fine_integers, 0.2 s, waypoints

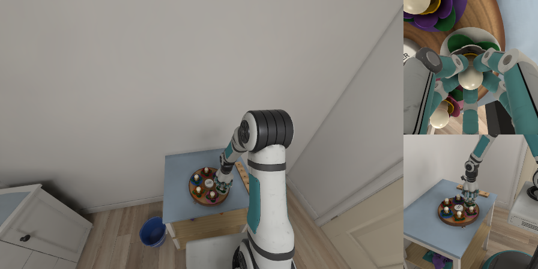R 478 -21 72, 0 0 -100, -99 -16 0, 23, tips 0 -18 146, 17 -6 146, 12 15 146, -12 16 147, -18 -7 146. Base. Camera 28 176 873, 77 -10 -63, -13 -99 0
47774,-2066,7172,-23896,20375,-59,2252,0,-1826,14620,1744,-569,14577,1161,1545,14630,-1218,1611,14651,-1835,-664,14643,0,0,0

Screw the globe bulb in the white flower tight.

47728,-2080,7300,-24011,20268,-41,2306,0,-1837,14679,1857,-600,14594,1198,1643,14634,-1295,1618,14648,-1833,-665,14708,-27,42,1
